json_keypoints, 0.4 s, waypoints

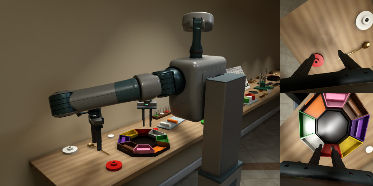R 480 -91 109, 0 0 -100, 77 64 0, 34. L 457 345 122, -1 0 -100, 94 -35 0, 95. Base. Camera -639 1086 764, 69 -68 -26, -71 -71 -1
{"right": {"points": [480.7, -90.8, 228.7, 459.6, -108.1, 108.8, 501.0, -73.5, 108.6]}, "left": {"points": [457.7, 345.6, 242.0, 510.8, 325.2, 121.7, 403.1, 365.3, 122.2]}, "base": [0.0, 0.0, 0.000]}

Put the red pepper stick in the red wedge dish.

{"right": {"points": [506.2, -224.9, 225.6, 479.0, -228.9, 105.7, 532.4, -221.4, 105.4]}, "left": {"points": [457.8, 345.1, 242.1, 510.9, 324.8, 121.8, 403.3, 364.9, 122.3]}}
